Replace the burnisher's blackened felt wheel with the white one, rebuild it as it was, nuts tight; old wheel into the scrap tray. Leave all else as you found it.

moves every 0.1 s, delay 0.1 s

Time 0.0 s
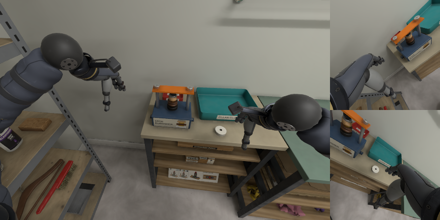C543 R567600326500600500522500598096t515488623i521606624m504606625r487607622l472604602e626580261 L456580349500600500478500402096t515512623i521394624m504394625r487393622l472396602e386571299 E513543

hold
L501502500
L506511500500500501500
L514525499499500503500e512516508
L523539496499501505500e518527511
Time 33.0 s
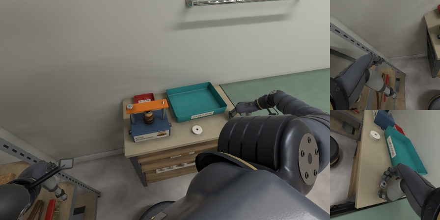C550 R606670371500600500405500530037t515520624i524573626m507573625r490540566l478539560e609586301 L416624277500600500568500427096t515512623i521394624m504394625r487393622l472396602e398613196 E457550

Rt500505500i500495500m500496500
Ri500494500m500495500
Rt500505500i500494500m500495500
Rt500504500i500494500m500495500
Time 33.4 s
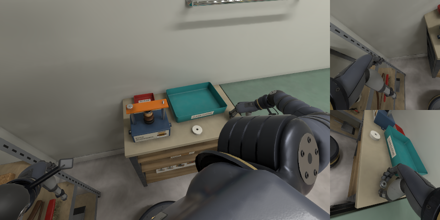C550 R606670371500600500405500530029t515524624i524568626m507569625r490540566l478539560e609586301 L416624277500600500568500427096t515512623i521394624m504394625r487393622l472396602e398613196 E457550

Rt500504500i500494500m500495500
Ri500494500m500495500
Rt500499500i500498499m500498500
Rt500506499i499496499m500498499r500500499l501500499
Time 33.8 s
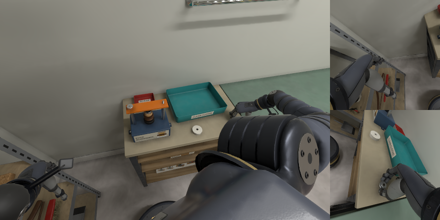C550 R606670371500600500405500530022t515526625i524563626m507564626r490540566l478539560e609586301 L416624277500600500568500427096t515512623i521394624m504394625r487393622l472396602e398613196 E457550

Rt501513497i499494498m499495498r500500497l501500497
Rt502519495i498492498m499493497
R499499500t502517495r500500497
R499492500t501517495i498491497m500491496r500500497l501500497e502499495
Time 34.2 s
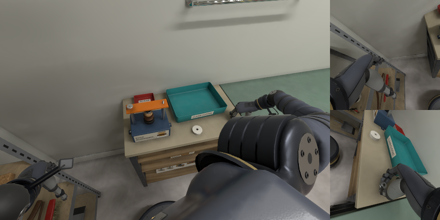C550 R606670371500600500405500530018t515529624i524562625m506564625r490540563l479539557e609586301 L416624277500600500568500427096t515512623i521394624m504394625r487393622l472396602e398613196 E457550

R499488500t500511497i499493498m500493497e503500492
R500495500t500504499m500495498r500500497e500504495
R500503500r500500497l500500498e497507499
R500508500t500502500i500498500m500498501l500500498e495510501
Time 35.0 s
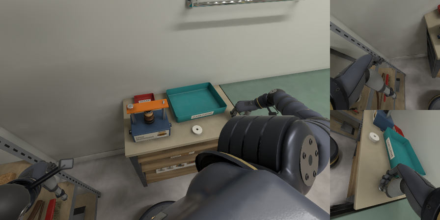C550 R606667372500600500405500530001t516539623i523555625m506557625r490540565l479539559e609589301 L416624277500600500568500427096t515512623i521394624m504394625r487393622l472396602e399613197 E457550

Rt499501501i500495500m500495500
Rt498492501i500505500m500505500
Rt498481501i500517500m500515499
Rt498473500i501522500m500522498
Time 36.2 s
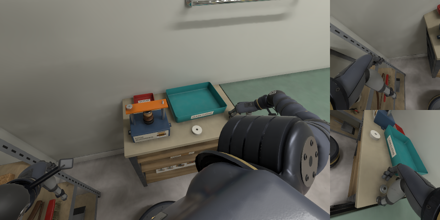C551 R606669371500600500405500530048t514510624i524573626m506573625r490540566l479539559e607592298 L416624277500600500568500427096t515512623i521394624m504394625r487393622l472396602e398613195 E457550

R499488499t501510500e502500494
R501491500e501500495
R501495501t500502500
hold
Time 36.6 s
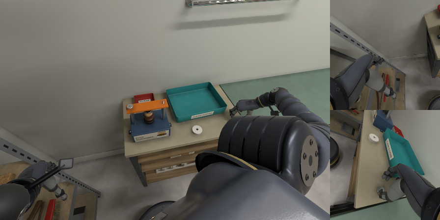C551 R606665371500600500405500530038t515520624i524573626m506573625r490540566l479539559e608592297 L416624277500600500568500427096t515512623i521394624m504394625r487393622l472396602e398613196 E457550

hold
hold
hold
hold
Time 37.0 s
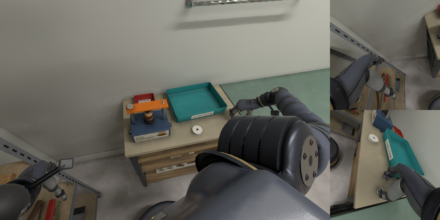C550 R606665371500600500405500530038t515520624i524573626m506573625r490540566l479539559e608592297 L416624277500600500568500427096t515512623i521394624m504394625r487393622l472396602e398613196 E457550

hold
hold
hold
R504498500500503500500
R508496500500506500500
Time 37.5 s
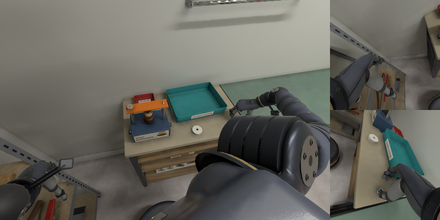C550 R606664371500600500405500531038t515520624i524573626m506573625r490540566l479539559e608592297 L416624277500600500568500427096t515512623i521394624m504394625r487393622l472396602e398613196 E457550

R509497500500507500500
R508499501501507499500
R506503501500505499500
R503505500500503500500
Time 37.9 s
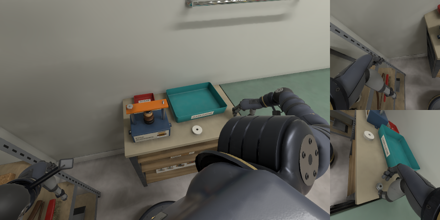C550 R610664371500600500408500540038t515520624i524573626m506573625r490540566l479539559e609592295 L416624277500600500568500427096t515512623i521394624m504394625r487393622l472396602e398613196 E457550

R501503500500502500500
hold
hold
hold
hold
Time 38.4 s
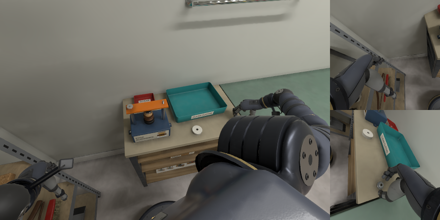C550 R610665371500600500409500542038t515520624i524573626m506573625r490540566l479539559e609592295 L416624277500600500568500427096t515512623i521394624m504394625r487393622l472396602e398613196 E457550

R500507500
R500512500
R500511500
R500508500
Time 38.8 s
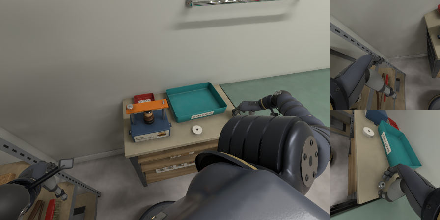C551 R610669371500600500409500542038t515520624i524573626m506573625r490540566l479539559e607594296 L416624277500600500568500427096t515512623i521394624m504394625r487393622l472396602e398613196 E457550

R500505499
hold
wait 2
Rt500504500i500494500m500496500
hold
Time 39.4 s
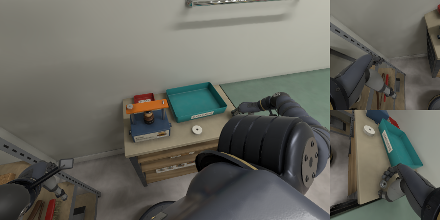C550 R610670371500600500409500542037t515520624i524573626m506573625r490540566l479539559e607594296 L416624277500600500568500427096t515512623i521394624m504394625r487393622l472396602e398613196 E457550

Rt500504500i500494500m500495500
Rt500504500i500494500m500495500
Rt500504500i500494500
Rt500504500i500494500m500495500
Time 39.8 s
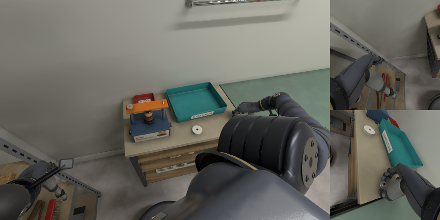C550 R610670371500600500409500542026t515525624i524565626m506567625r490540566l479539559e607594296 L416624277500600500568500427096t515512623i521394624m504394625r487393622l472396602e398613196 E457550

Rt500504500i500493499m500495500
Rt500501500i500497499m499500500
Rt501508498i499496499m500498499l500500499
Rt501515496i498494498m500496498r500500497l500500497
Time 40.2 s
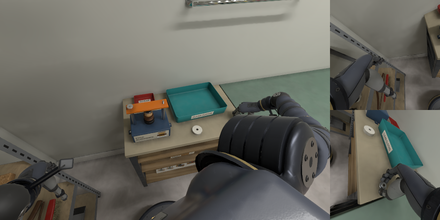C550 R610670371500600500409500542022t515526625i524562626m506565625r490540566l479539559e607594296 L416624277500600500568500427096t515512623i521394624m504394625r487393622l472396602e398613196 E457550

Rt502519494i498491497m500493497
Rt502517495r500500497
R500496500i499490497m500491497r500500497l501501498
R500488500r500500497l501501498
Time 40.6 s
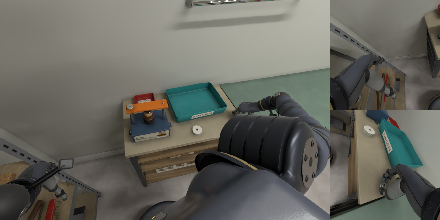C550 R610670371500600500409500542018t515529624i524561625m506564625r490540563l479539557e607594296 L416624277500600500568500427096t515512623i521394624m504394625r487393622l472396602e398613196 E457550

R500490500t500513496l501501498
R500500500t500507498i499497499m499495498r500500497l500500498
R500507500l500500498
R500509500r500501497l500500498
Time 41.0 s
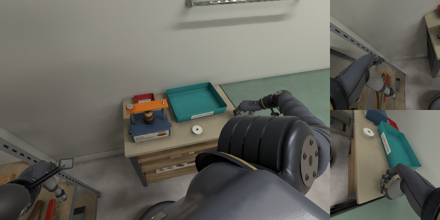C550 R610668371500600500409500542011t515534623i523556624m506563625r491540559l479540554e608594296 L416624277500600500568500427096t515512623i521394624m504394625r487393622l472396602e398613196 E457550

R499508500m500495498l500501498
Rt501508498
Rt501511497i499497499m500495498r499501499
Rt501512496m500494498l500501499
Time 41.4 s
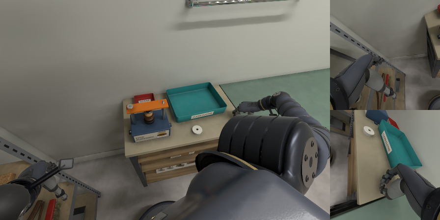C550 R610669372500600500409500542011t515533623i523555624m506562624r490541557l479541552e607594297 L416624277500600500568500427096t515512623i521394624m504394625r487393622l472396602e398613196 E457550

Rt501513496i499496499r499501499
Rt501507498i500498499m500497499
Rt500499500i501500500m501500500r501500500l500499501
Rt500498500i500502500m500502500r501499501
Rt500497500i500504500m500503500
R501504499t500496500i500505500m500505500
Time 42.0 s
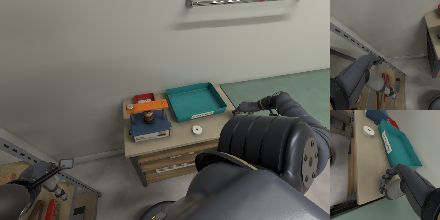C550 R610669372500600500409500542014t515531623i523556623m506564624r491541557l478541552e607594297 L416624277500600500568500427096t515512623i521394624m504394625r487393622l472396602e398613196 E457550

Rt500491501i501515502m500509501r500500502l501500501
Rt500488502i501518502m500508501r500499502l500500503
Rt500489501i500516501m500505501r499500505l500499503
Rt500496500i500505500r499499504
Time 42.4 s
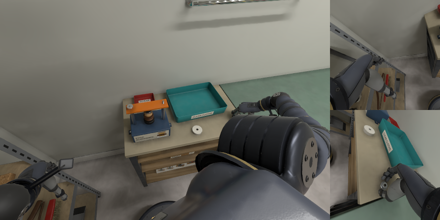C551 R610670371500600500409500542038t515520624i524574625m506572625r491540560l478541554e607595296 L416624277500600500568500427096t515512623i521394624m504394625r487393622l472396602e398613195 E457550

Rt500501500l501498503
Rt500502500r500500502l501499503
Rr500500502l501499503
Rr500500502
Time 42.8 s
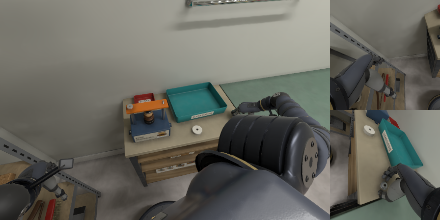C550 R610670371500600500409500542037t515520624i524574625m506573625r490540564l479539558e607595296 L416624277500600500568500427096t515512623i521394624m504394625r487393622l472396602e398613196 E457550

Rr500500502l500500502
hold
R500496500
R500489500r500500501
R499487500502500499500
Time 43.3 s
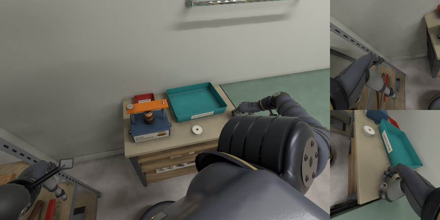C550 R610669371500600500409500542037t515520624i524573625m506573625r490540565l479539560e607594296 L416624277500600500568500427096t515512623i521394624m504394625r487393622l472396602e398613196 E457550

R499491499505501498500
R500496498509502495500
R499498498515503492500
R499499498519503490500
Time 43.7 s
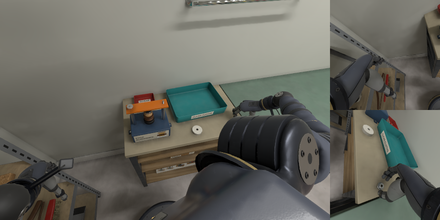C551 R610665371508599514410501544037t515520624i524573625m506573625r490540566l479539560e610594285 L416624277500600500568500427096t515512623i521394624m504394625r487393622l472396602e398613196 E457550

R499500497521503488500
R498500498522504488500e497508459
R498500499523504488500e503494466
R498501498521503489500e509483476
